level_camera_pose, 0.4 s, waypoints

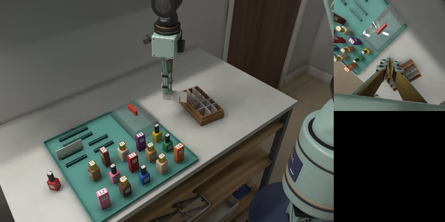R -11 666 932, -2 100 -1, 24 1 97, 1. Base. Camera 827, -1 64 77, 100 2 0
R497666483498600499524501597001 B500500500

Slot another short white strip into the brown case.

R516670496500600500472500596000
